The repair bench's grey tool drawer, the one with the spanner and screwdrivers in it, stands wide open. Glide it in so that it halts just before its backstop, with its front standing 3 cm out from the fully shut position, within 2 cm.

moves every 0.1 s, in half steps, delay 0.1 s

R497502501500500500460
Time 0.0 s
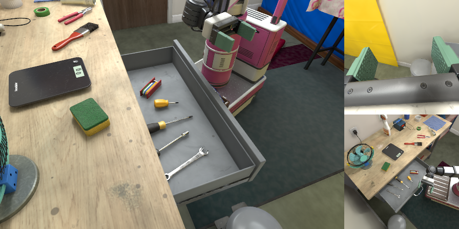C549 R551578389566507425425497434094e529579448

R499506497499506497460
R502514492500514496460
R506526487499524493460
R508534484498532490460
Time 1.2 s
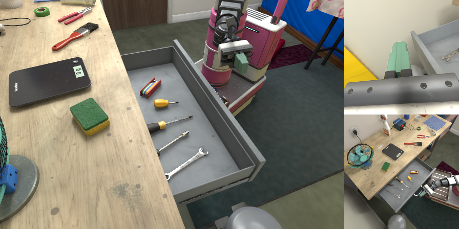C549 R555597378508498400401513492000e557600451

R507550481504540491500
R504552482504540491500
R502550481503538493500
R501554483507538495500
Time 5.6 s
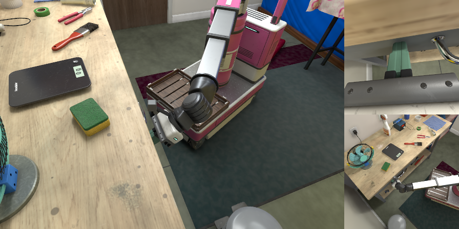C549 R479637340420553471466500594000e526612378

hold
hold
hold
R497504501
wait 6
R505502504501500498500
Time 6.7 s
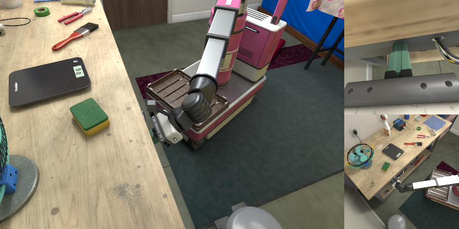C549 R479637340420553471466500594000e526612378

R516502508
R535500515500500496500
R552496521501500494540
R569488527504500491540
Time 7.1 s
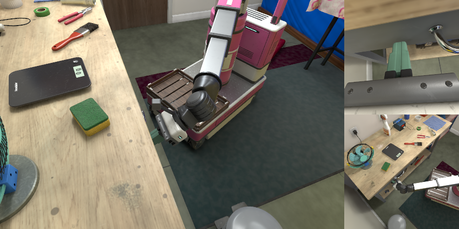C549 R486637343421555471466500594000e531610381

R579482529504500491540
R583476531503500490540
R581472530503500490540
R569472527503500490529
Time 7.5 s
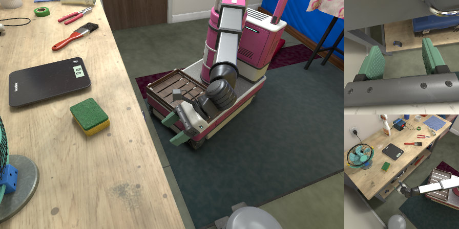C549 R503632349425561473466500594080e545603387

R554474521503500493500
R538480514
R523488509501500498500
R509496504
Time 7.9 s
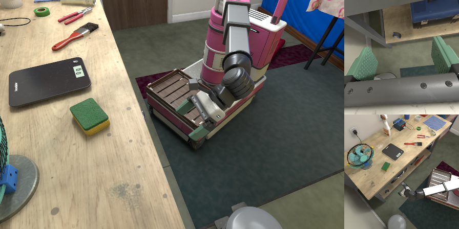C549 R512627352427564474466500594094e552598390

hold
hold
hold
hold
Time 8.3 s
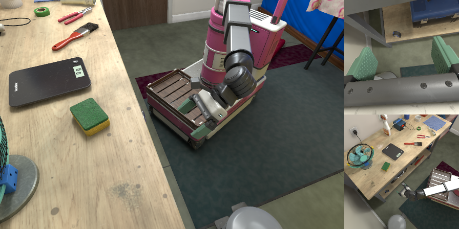C549 R512627353428564474466500594094e553598390

hold
hold
hold
hold
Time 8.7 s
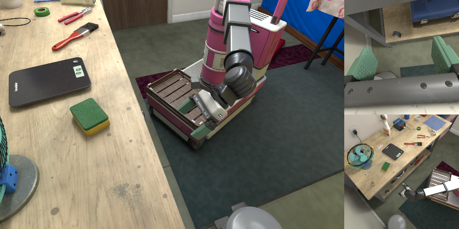C549 R512627353428564474466500594094e553598390

done
